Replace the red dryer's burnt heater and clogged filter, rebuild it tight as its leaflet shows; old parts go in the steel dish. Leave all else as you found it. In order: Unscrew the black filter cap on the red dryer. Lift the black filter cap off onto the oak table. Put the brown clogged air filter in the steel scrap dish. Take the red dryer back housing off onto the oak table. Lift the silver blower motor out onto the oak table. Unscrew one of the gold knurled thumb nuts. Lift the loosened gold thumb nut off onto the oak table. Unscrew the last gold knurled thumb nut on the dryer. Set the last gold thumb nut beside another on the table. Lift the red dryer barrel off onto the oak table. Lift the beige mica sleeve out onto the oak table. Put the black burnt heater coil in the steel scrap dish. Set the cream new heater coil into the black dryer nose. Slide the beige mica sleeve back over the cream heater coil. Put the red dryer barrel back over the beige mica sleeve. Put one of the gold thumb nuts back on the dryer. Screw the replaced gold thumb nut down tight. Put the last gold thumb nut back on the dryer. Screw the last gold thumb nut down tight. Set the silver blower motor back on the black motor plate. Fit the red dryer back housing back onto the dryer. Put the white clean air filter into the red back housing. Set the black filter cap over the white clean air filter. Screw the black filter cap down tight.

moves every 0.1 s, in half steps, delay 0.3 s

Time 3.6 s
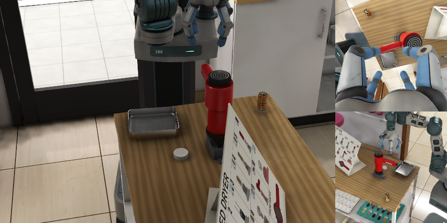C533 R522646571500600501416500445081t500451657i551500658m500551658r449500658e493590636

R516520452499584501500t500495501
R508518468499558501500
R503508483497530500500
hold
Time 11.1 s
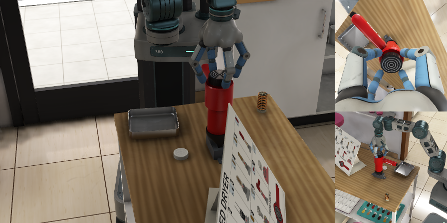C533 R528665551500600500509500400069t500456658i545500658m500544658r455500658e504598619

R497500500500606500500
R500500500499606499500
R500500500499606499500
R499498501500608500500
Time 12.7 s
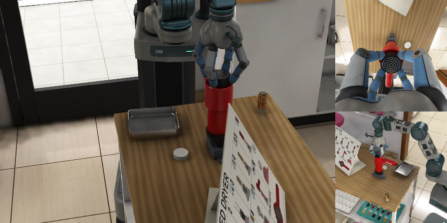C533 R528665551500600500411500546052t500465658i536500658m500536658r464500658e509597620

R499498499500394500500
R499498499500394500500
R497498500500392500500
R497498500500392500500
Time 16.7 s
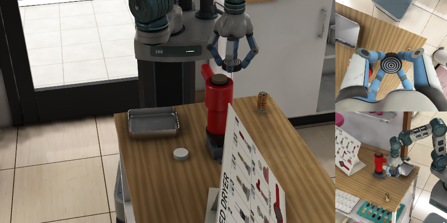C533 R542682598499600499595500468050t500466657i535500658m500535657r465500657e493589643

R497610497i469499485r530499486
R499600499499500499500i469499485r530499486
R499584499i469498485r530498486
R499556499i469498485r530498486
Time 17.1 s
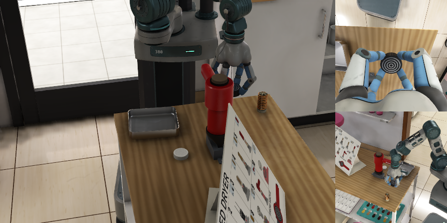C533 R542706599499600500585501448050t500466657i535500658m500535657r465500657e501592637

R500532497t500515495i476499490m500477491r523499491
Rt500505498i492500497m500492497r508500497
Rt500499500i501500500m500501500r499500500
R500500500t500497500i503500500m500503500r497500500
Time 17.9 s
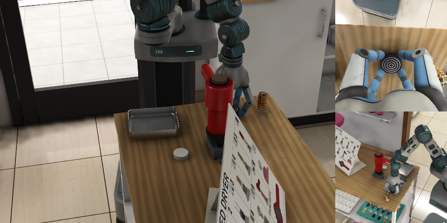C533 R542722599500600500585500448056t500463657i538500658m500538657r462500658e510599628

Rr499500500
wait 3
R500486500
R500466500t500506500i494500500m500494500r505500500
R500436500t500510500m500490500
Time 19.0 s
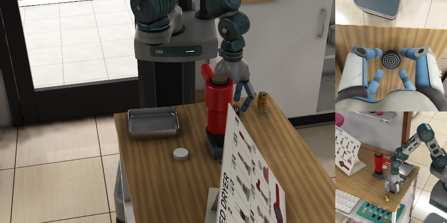C533 R542715599500600500585500448066t500458658i544500658m500543657r456500658e507596632

R495394483t500501500i498500500m500499500r503500500
R491396470
R488402457
R484412441
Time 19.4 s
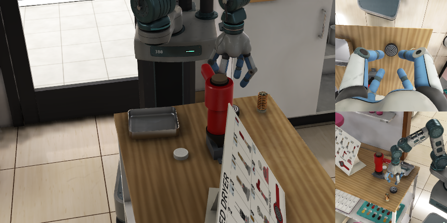C533 R542690598501600499585499448055t500463657i537500657m500537657r462500657e495589642

R480422428
R475434417
R472446408
R471462401
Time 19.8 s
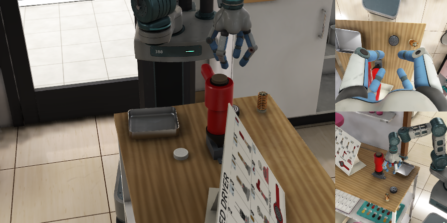C533 R540672590500600500586499448056t500463657i537500658m500537657r463500658e493589643

R470476397
R470490397
R473504406
R481520433
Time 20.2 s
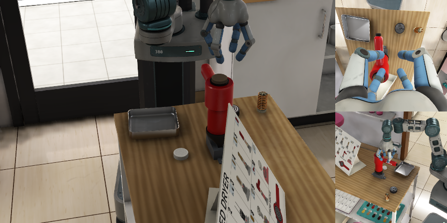C533 R533659569500600500585500448056t500463657i537500658m500538657r463500658e497593629

R489532461t500505500i494500500m500495500r505500500
R495534483e495512486
R497530494t500505500i494500500m500495500r505500500
R499518499t500505500i494500500m500495500r505500500
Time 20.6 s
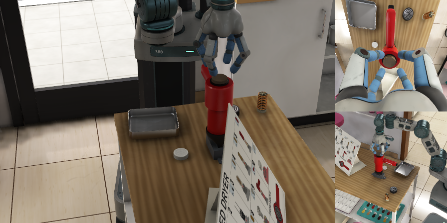C533 R529660553500600501585500448056t500463657i537500658m500538657r463500658e500599619

Rt500505500i494500500m500495500r505500500
Rt500505500i499500500m500495500r505500500
Rt500505500m500495500r505500500
Rt500501500i498500499m500499500r501500500
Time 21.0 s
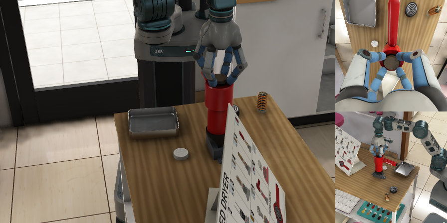C533 R528666551500600500585500448044t500469658i530500658m500532657r469500658e499601617

Rt500504498i490500497m500494497r506500497
R500500500t500508496i485500494m500488494r512500494
R500492500t500509496i485500494m500486494r514500494
R496480501
R484470509
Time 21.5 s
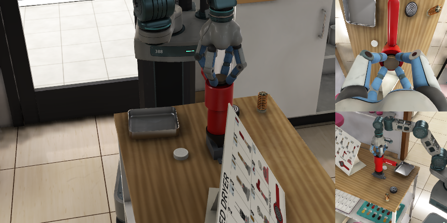C533 R528666551500600500585500448037t500473658i528500658m500529658r472500658e499601617

R468466521r514500495
R442478537500502500500t500509496i486500494r514500494
R422498548i485500494m500486494
R412516555501502499500r515500493
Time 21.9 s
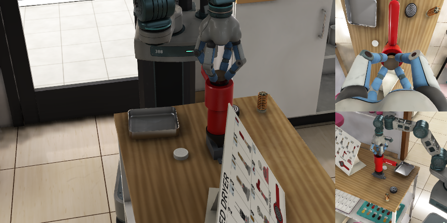C533 R527662552500600500585500448035t500474657i527500657m500527657r473500657e498600618

R410528556501502499500m500485494
R413538553501504501500r515500494
R419546551501504501500
R425558548501506501500
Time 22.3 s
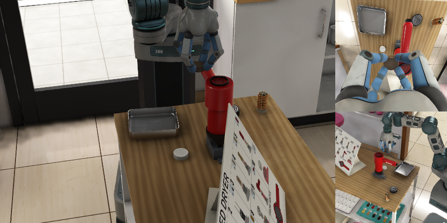C533 R512661561500600499585499447035t500474657i527500657m500527657r473500657e487593629

R427566545500506500500
R435574541501506499500
R442582537501506499500
R452590528501506501500
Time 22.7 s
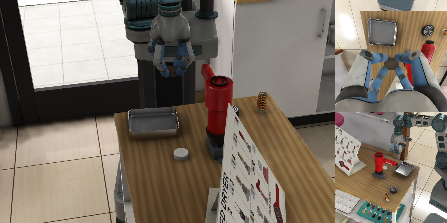C533 R494671572500600500583500444034t500474657i527500657m500527657r473500657e476590640

R462596524500504500500
R474596516500504500500
R483592511499506501500
R493570504
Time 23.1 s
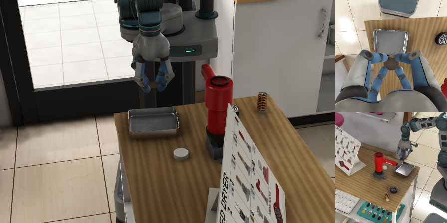C533 R481692580500600500580500440034t500474657i527500657m500527657r473500657e469590640

R499544501
R500520500
hold
hold
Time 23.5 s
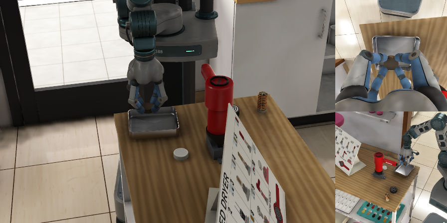C533 R478708582500600500579500438034t500474657i527500657m500527657r473500657e470593634

hold
hold
R501512501500502500500
R501526504
R503542503
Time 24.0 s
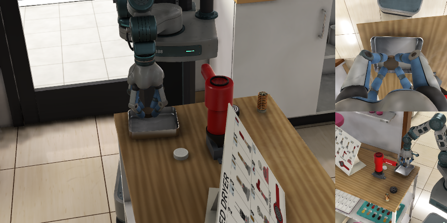C533 R478710582500600500579500438034t500474657i527500657m500527657r473500657e470594632

R501548501
R500540500
R500524500t500507498i488500496m500489496r511500496
R500510500t500502499i496500499m500496499r504500499
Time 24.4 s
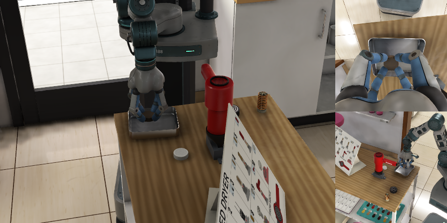C533 R478716582500600500578500438034t500474657i527500657m500527657r473500657e471595629

Rt500499500i501500500m500501500r499500500
Rt500497500i503500500m500503500r497500500
Rt500495500i505500500m500505500r495500500
Rt500491500i509500500m500509500r492500500
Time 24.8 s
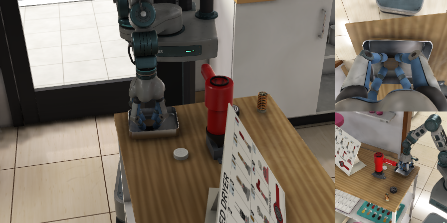C533 R478722582500600500578500438036t500473657i527500658m500528657r472500657e472598624

Rt500493500m500506500r494500500
Ri504500500
hold
hold
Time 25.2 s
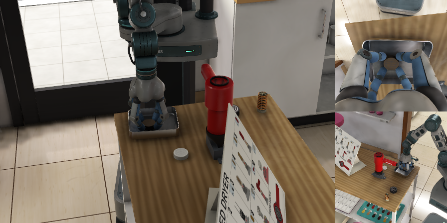C533 R478722582500600500578500438050t500466657i534500658m500535657r466500658e472598624

R500484500
R500464500t500494500i506500500m500506500r493500500
R500436500t500482500i518500500m500518500r481500500
R500412500t500482500i518500500m500518500r482500500
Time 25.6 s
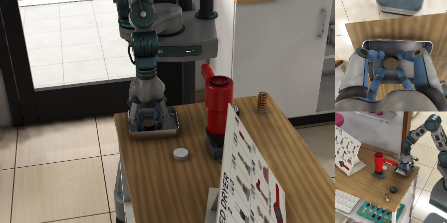C533 R478721582500600500578500438054t500463657i536500658m500536657r464500657e472597625

R503396497501498499500
R509390495501496499500t500496500e488478560
R519392488501494501500e495486548
R529394481501492501500
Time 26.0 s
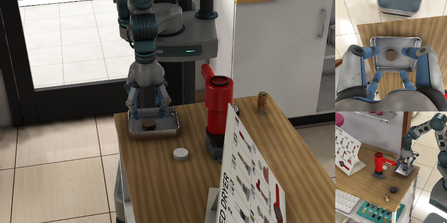C533 R478703582500600499578499438089t500445657i553500658m500553657r446500658e470591637

R543400473501492499500
R551406467501494499500
R560416461501494501500
R568424456501494501500
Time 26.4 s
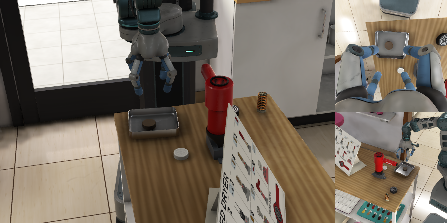C533 R483683579500600499581500441092t500444657i555500658m500555657r445500658e469589644

R577434451500494500500
R583442448500496500500
R587454444500496500500
R593466441
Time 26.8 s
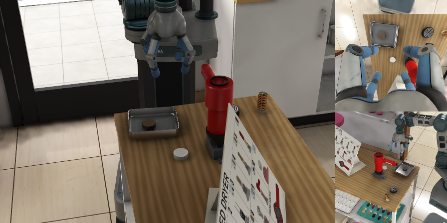C533 R496666571500600500583500445092t500444657i555500658m500555657r445500658e475589641

R594484440500498500500
R590502441
R571530453500498500500
R549554468
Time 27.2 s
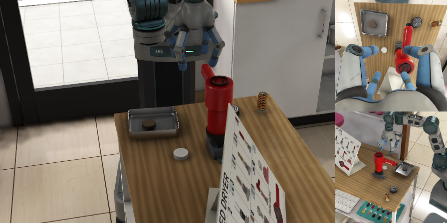C533 R514656560500600500585500447092t500444657i555500658m500555657r445500658e487593629

R526570484499498499500
R509576495t500505500i495500500m500495500r505500500
R500562500
R499540501t500505500i495500500m500495500r505500500
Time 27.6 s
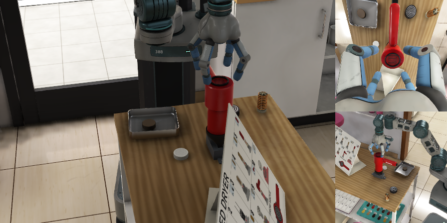C533 R528664551500600501585501448092t500444657i555500658m500555657r445500658e499600618

R500518500t500505500i495500500m500495500r505500500
R500506500t500505500i495500500m500495500r505500500
Rt500505500i494500500m500495500r505500500
Rt500505500i494500500m500495500r505500500
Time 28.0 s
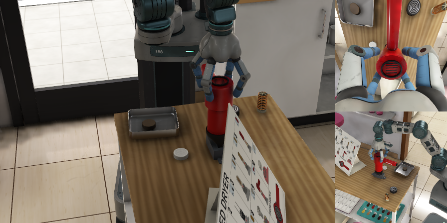C533 R528675551500600500586500448082t500450657i550500658m500551657r449500658e499601616

Rt500505500i499500500m500501500r505500500
Rt500505499i491500498m500492499r509500498
Rt500516495i473500491m500474492r525500492
R501494499t500526490i458500482m500458483r540500483
R500488500t500529489i455500479m500455480r544500480
R500480500t500528489m500456480
R500472500
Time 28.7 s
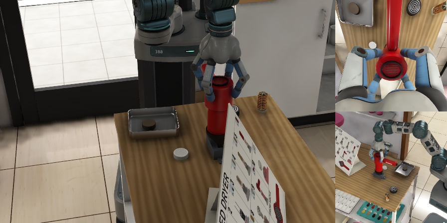C533 R528676551500600500586500448070t500456657i545500658m500546657r456500657e499601616

R500468500
R500460500
R499444501
R497436500
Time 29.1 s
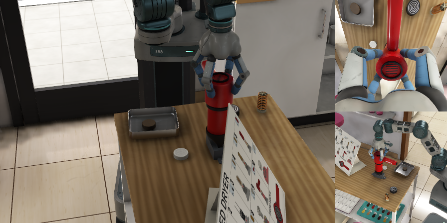C533 R528672551500600500586499448068t500457657i544500657m500545657r456500657e499601617

R486440491500498500500e493510487
R470452482500496500500e487518480
R442480467501494501500e481520474
R427510456500494500500e481512468
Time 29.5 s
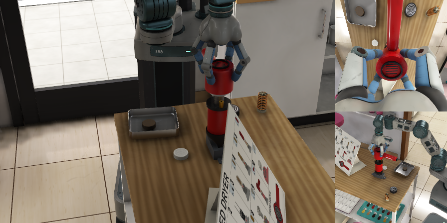C533 R528661551500600500586500448068t500457657i544500657m500545657r456500657e499600617

R423538449500492500500e481512471
R426556449500488500500e479520468
R432568454500482500500e474528466
R439576455499478499500
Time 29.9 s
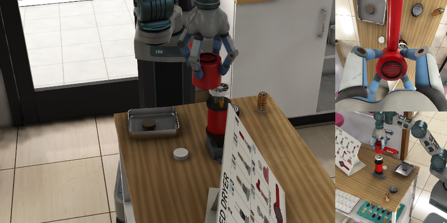C533 R517656544500600500588500452068t500457657i544500657m500545657r456500657e496603612

R446584460497474497500
R453590464494472497500
R462596467493472495500
R470600471492472494500
